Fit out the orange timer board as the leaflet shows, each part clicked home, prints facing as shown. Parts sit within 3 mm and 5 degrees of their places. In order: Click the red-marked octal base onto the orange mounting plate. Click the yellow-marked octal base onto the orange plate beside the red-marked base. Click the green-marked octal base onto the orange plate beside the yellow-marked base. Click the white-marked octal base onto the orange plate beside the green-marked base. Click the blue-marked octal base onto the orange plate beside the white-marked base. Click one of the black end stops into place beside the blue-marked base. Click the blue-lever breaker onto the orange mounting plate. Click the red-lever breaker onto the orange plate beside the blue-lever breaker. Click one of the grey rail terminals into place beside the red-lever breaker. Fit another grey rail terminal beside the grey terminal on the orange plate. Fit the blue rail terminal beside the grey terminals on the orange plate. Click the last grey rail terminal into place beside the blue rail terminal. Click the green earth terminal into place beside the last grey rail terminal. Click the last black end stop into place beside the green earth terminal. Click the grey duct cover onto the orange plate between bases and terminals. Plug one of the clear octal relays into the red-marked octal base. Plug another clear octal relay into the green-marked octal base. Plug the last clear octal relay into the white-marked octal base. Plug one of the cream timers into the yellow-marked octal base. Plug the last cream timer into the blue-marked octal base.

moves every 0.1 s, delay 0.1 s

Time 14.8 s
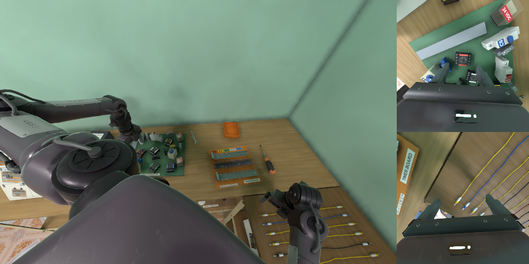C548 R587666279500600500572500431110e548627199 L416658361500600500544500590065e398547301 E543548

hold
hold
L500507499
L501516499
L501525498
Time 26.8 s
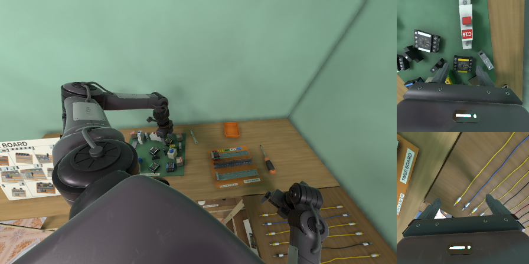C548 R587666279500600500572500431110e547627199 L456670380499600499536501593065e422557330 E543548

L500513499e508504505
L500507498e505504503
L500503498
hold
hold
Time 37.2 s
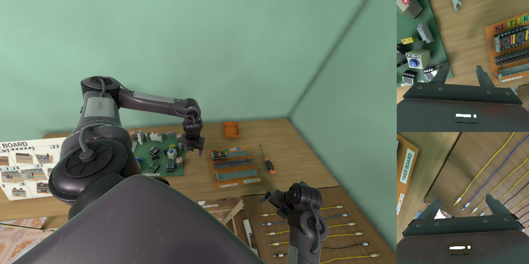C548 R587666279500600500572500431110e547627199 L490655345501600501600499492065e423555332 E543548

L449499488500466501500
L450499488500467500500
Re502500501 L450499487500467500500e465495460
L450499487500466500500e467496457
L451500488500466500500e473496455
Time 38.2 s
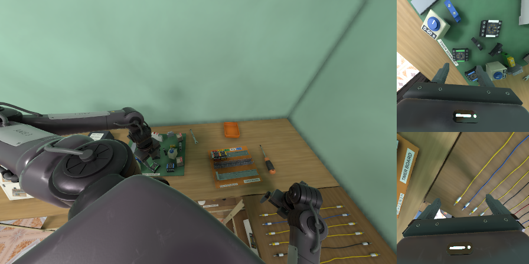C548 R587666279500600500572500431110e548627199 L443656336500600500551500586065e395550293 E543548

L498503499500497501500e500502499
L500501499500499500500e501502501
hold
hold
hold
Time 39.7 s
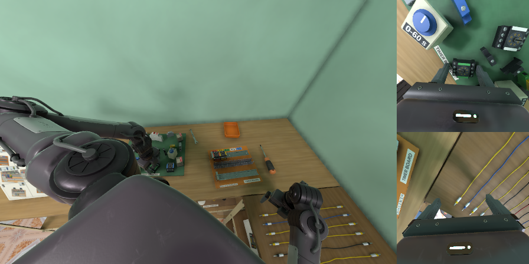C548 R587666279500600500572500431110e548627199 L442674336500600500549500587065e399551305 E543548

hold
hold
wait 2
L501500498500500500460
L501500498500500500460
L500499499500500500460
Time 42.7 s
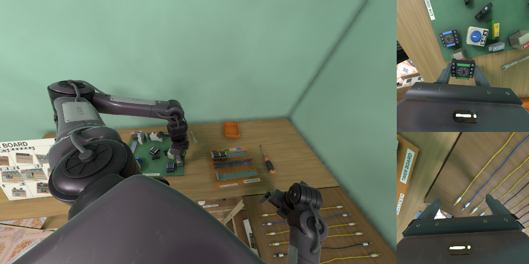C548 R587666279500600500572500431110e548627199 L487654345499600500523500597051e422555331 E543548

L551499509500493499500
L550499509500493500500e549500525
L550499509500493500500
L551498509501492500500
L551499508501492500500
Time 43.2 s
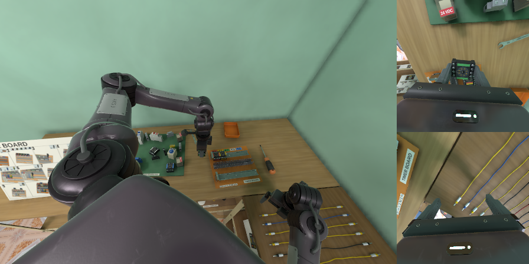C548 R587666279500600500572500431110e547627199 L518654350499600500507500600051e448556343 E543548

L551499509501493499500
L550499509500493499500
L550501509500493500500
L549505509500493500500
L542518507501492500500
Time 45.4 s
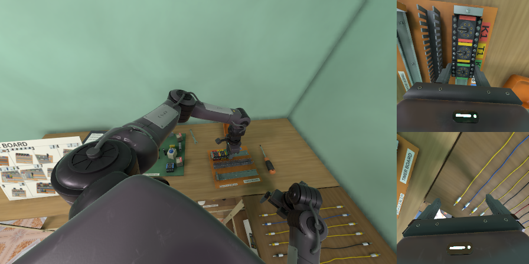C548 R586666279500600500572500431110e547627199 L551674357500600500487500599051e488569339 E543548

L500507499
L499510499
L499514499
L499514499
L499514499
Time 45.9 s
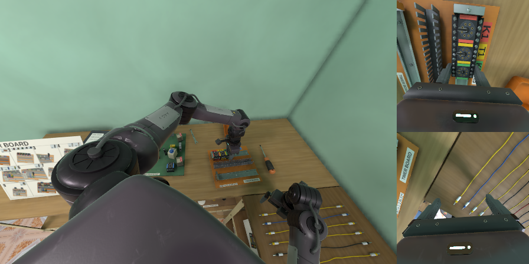C548 R587666280500600500572500431110e548627200 L552675359500600500487500599051e490571340 E543548

hold
L499513499
L499505499
L499498499
L499496499
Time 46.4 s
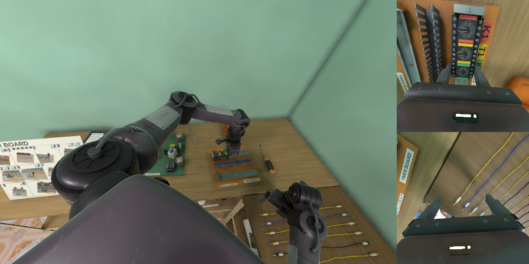C548 R587666279500600500572500431110e547627199 L551675357500600500487500599051e488570339 E543548

hold
hold
hold
L500496499500500500514
hold
hold
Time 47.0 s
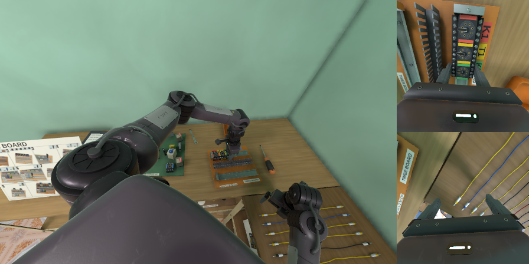C548 R586666278500600500572500431110e547627198 L551675357500600500487500599051e487570339 E543548

hold
L499497498
hold
L499498498
L499488499
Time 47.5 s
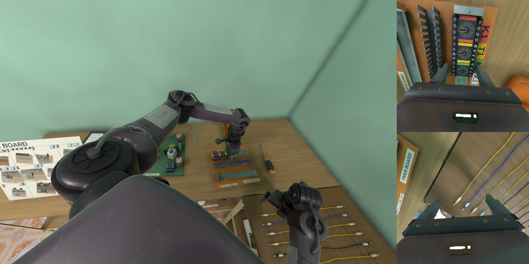C548 R587666279500600500572500431110e547627199 L551674357500600500487500599065e487570339 E543548

L498475499
L490463499500503500500e487478508
L480458499500506500500
L466467500500508500500
L454481501500508501500
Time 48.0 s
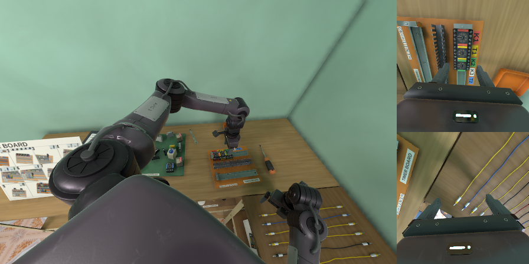C548 R586666279500600500572500431110e547627199 L540656358501600500497500600065e475560344 E543548

L448492502500508501500
L448498501500509500500
L448500501500509500500
L448499501500508501500
L448499501500508501500
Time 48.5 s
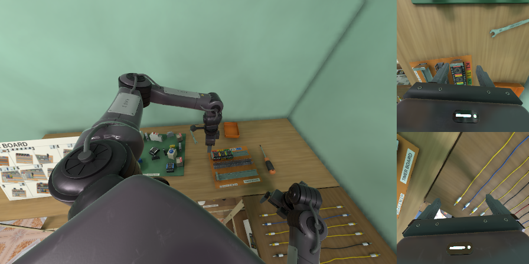C548 R587666279500600500572500431110e547627198 L514655359500600501511499599065e448557343 E543548

L448499501500508500500
L448499501499508500500
L448500500499509500500
L448500500500509500500
L448499501500508501500
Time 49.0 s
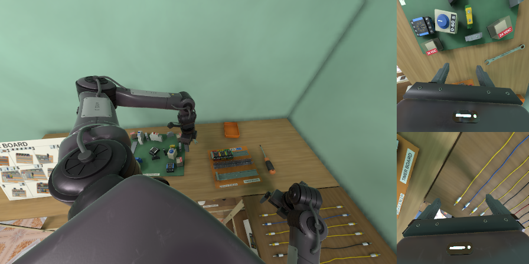C548 R587666279500600500572500431110e547627199 L485655361501600500527500596065e424555332 E543548

L448499501500508501500
L448499501500508500500
L448499501500508500500
L448499502501508500500e477499473
L448499501501508500500e479500473
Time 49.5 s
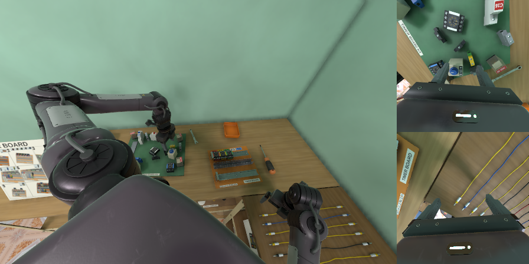C548 R587666279500600500572500431110e548627199 L454655362500600500543500590065e408553317 E543548

L450499501500508500500e483500476
L459500501500507500500e490500483
L469502500500505501500
L482504500500503501500
L491505499500502500500
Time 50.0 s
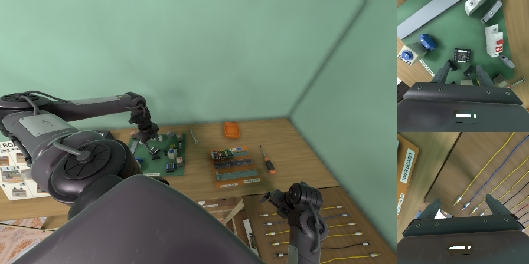C548 R587666279500600500572500431110e548627199 L437656364500600500552500585065e402553308 E543548

L497502499
L499500499
hold
hold
L500507499
L500516499
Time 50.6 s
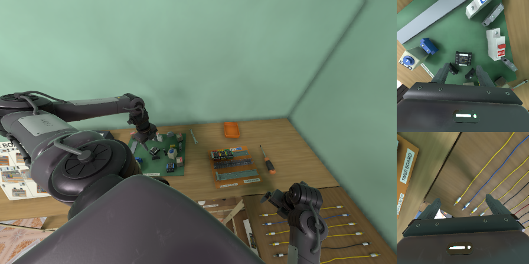C548 R587666279500600500572500431110e548627199 L436658364500600500553500585065e402553309 E543548

L500526499
L501531499
L500527499
L500520499
L500512498
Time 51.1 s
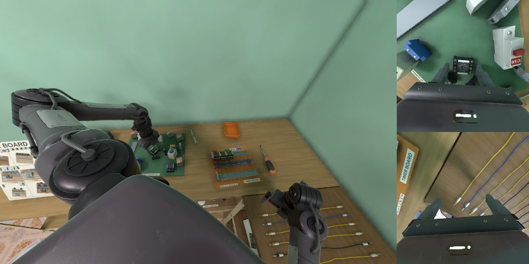C548 R587666279500600500572500431110e548627199 L436673364500600500552500585065e407553316 E543548

L500506498
L500502498
L500500499
hold
L500499499
hold
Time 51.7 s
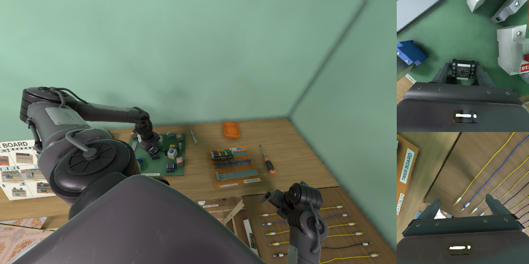C548 R587666279500600500572500431110e548627199 L436675364500600500552500585065e408554317 E543548

hold
L500499499500500500460
L500499499500500500460
L500499499500500500460
hold
L500499498501500500460
L500499498501500500490
L500499498500500500490
L500499499500500500490
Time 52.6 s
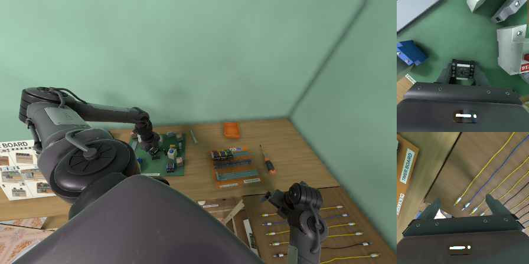C548 R587666279500600500572500431110e548627199 L436675364500600500552500585051e408554317 E543548

hold
hold
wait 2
L500487499
L501473499500501500500
L506460497500505500500e488499483
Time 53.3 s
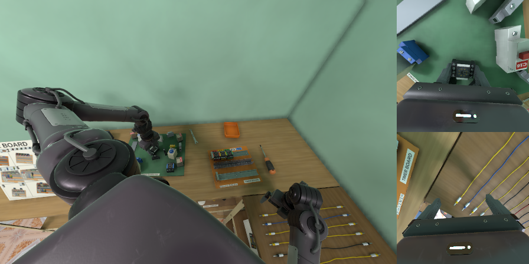C548 R587666279500600500572500431110e548627199 L436669364500600500553499585051e405553314 E543548

L513454497500510501500e490501486
L528463498500518501500
L543478498499525500500
L552490498499528500500
L553497498500528500500
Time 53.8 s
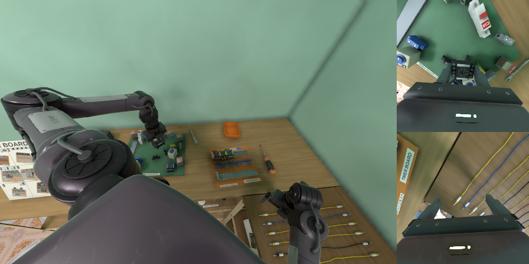C548 R587666279500600500572500431110e548627199 L454654363500600500580500560051e407553316 E543548

L553499497500527500500
L553498496500527500500
L553498496500527500500
L553499497500527499500
L554499498500527499500e540501528
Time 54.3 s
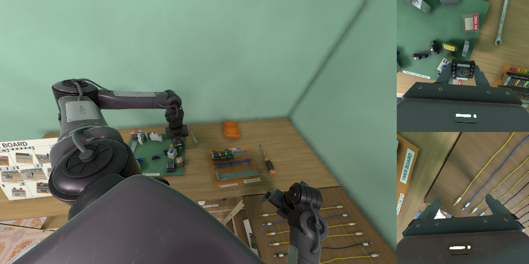C548 R587666279500600500572500431110e548627199 L486654362500600500600500507051e423555331 E543548

L554499497501527500500e544500526
L554498497501528500500e546500523
L552499497500528500500e546499519
L552499497500527499500
L553498497500527499500
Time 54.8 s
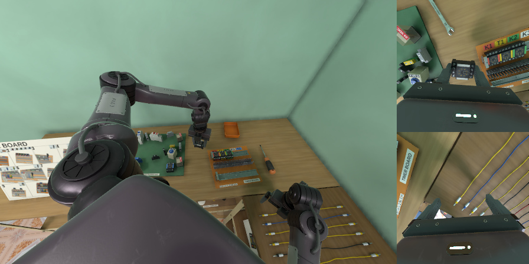C548 R587666279500600500572500431110e547627199 L515654360500600500590500456051e447554342 E543548

L553499497501527500500
L553499497501527500500
L553499497500527500500
L553499497500527500500
L553500497500527499500
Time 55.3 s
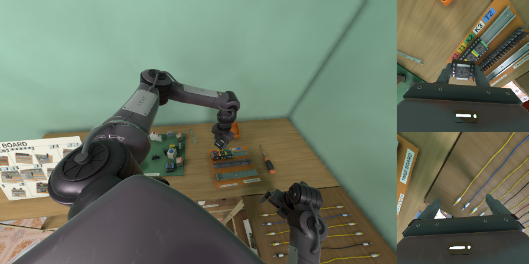C548 R587666279500600500572500431110e547627198 L544654359500600500555500417051e475555344 E543548

L551504497501527499500
L543518497501527500500
L534530498501526500500
L520532499500519499500
L508528499500510499500
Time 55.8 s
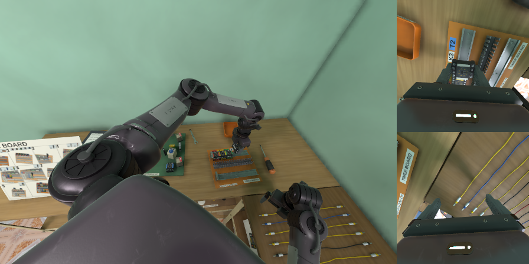C548 R586666279500600500572500431110e546627199 L562665359500600500517500401051e500561336 E543548

L500520499501504499500
L498510499
L498504500500500500500
hold
hold
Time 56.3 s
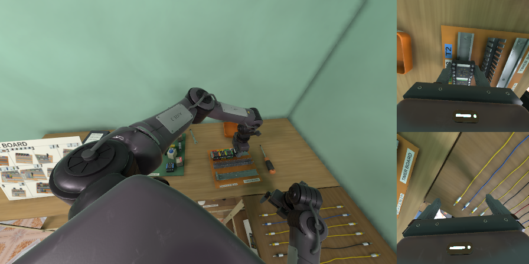C548 R586666279500600500572500431110e547627199 L563671359500600500513500401051e502565334 E543548

hold
hold
L496500497
L494501497
L495502498
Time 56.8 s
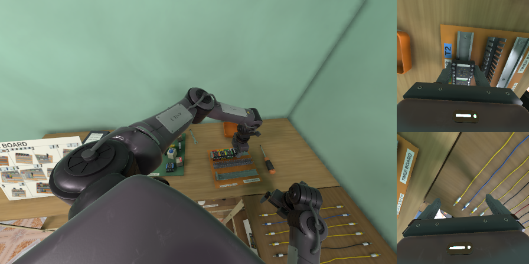C548 R586666279500600500572500431110e547627199 L561672358500600500513500401051e501565334 E543548

L497504498
L499505498
L500505499
L499505499
L499507498
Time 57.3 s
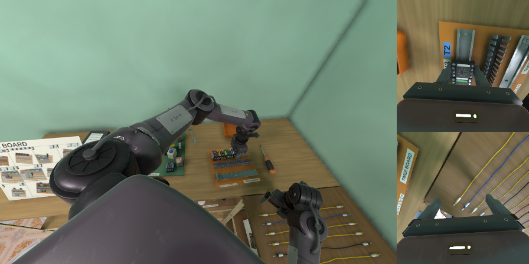C548 R586666279500600500572500431110e547627199 L561675358500600500513500401051e501567334 E543548

L499510498
L498514498
L498514498
hold
hold
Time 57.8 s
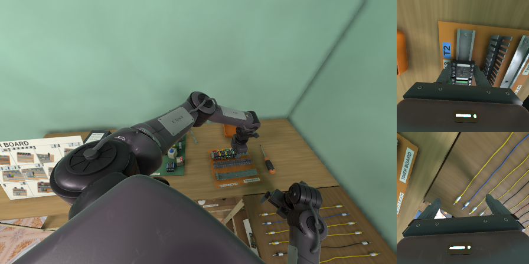C548 R587666280500600500572500431110e548627200 L562675360501600500513500401051e503568334 E543548

L497512498
L497505498
L497497498
L498495498
hold
hold
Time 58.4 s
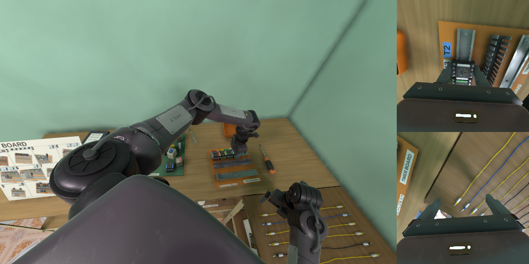C548 R586666279500600500572500431110e547627198 L561674358500600500513500401051e501566334 E543548

hold
hold
L500498499
L499497499
hold
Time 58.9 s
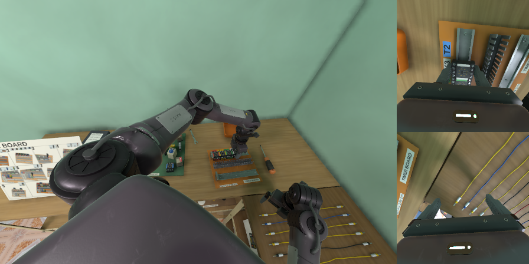C548 R586666279500600500572500431110e547627199 L561674358500600500513500401051e501566334 E543548

hold
hold
hold
L500497499
L500496499
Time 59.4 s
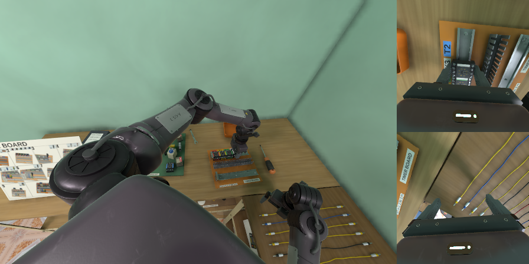C548 R586666279500600500572500431110e547627199 L561673358500600500513500401051e501566334 E543548

L501495498
L501496498
L500496499
hold
hold
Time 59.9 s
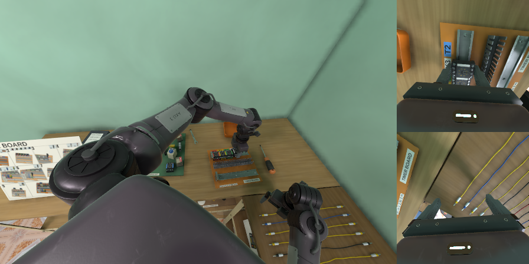C548 R586666279500600500572500431110e547627199 L562671358500600500513500401051e501565335 E543548

L500499498
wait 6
L499498499
hold
hold
hold
L498500499
L497502499
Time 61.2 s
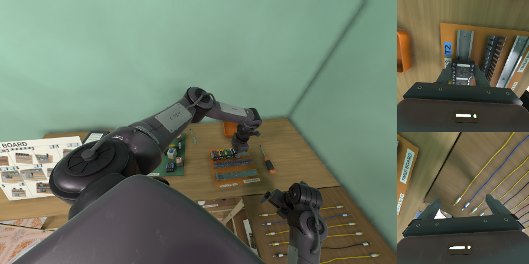C548 R586666279500600500572500431110e547627199 L562671358500600500513500401051e501565335 E543548

L497503499
L498504499
L499504499
L500505499
L500505499
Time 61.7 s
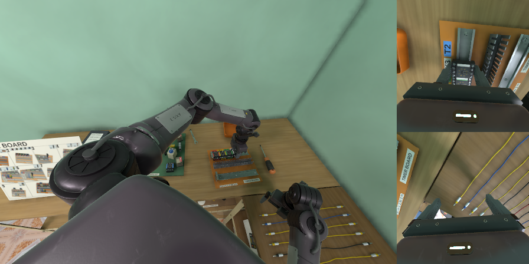C548 R586666279500600500572500431110e547627199 L561674358500600500513500401051e501566334 E543548

L500507499
L500511499
L499516499
L499516499
hold
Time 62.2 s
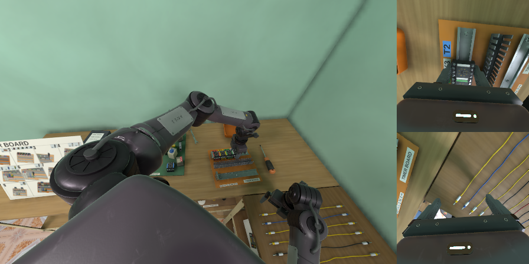C548 R587666280500600500572500431110e548627201 L562675360500600500513500401051e504568335 E543548

hold
hold
hold
L499515499
L499506499
L499498499
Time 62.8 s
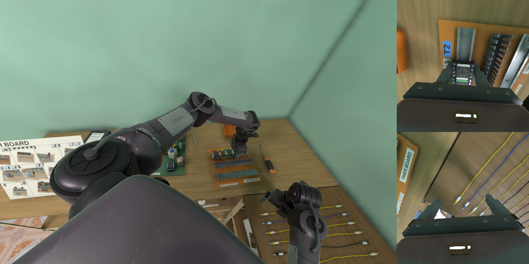C548 R587666280500600500572500431110e548627201 L562675360500600500513500401051e503568335 E543548

L499496499
hold
hold
hold
L500496499500500500511
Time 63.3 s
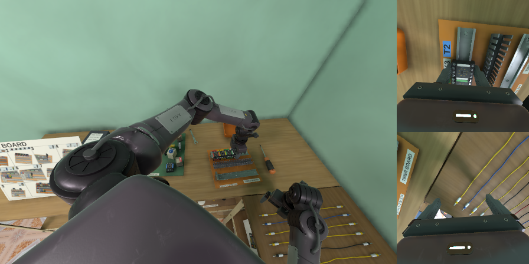C548 R586666279500600500572500431110e547627198 L561675358500600500513500401051e500567334 E543548

hold
hold
hold
hold
hold
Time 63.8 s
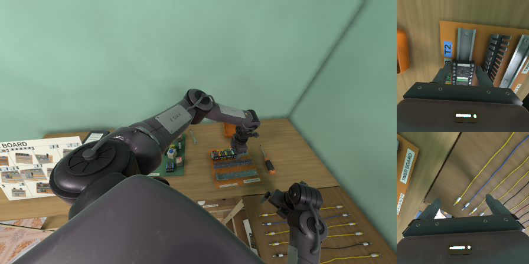C548 R586666279500600500572500431110e547627199 L561674359500600500513500401062e501566334 E543548

L499498498
L499487498
L497473498
L489461496500501500500
L478457494e473469515
L464467491500501501500e462475514
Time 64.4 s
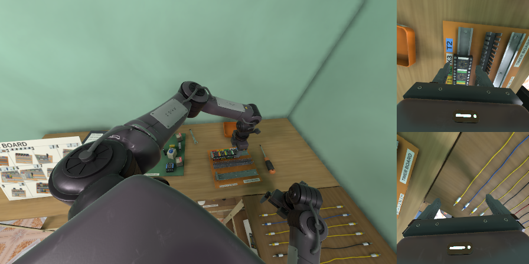C548 R586666279500600500572500431110e546627198 L556659357501600500512500401062e491556340 E543548

L452482488500501501500e453486513
L447493486499501500500e449492510
L445498486499502500500
L445499485
L446500485500501501500
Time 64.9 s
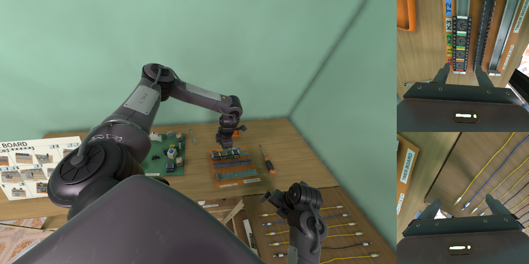C548 R587666279500600500572500431110e547627198 L529654351500600500510500400062e463550345 E543548

L446500485500501501500
L447499485500502500500
L446499486
L446500486
L446500485500501501500
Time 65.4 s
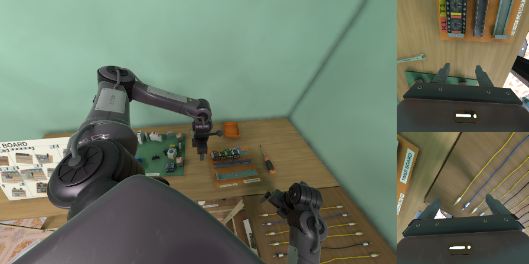C548 R587666279500600500572500431110e547627199 L499654344501600501508501400062e433552337 E543548

L447499485500502501500
L447499486
L448500486499501500500
L457500488500501500500
L467499491
